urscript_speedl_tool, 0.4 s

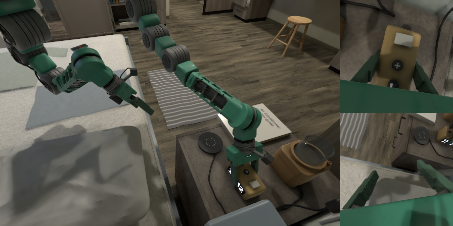R -112 456 451, 55 83 7, 63 -36 -69, 104. L 269 594 220, 15 86 -48, -95 0 -30, 70. Base. Camera 681, 0 73 68, 100 1 0

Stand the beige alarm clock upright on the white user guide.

speedl(in_tool([0.000, 0.000, 0.000, 0.00, 0.00, 0.00]), a=5) # right
rq_move(0) # right
speedl(in_tool([0.021, 0.002, -0.059, 0.00, 0.00, 0.00]), a=5) # left
rq_move(98) # left
set_base([0.000, 0.000, 0.000])
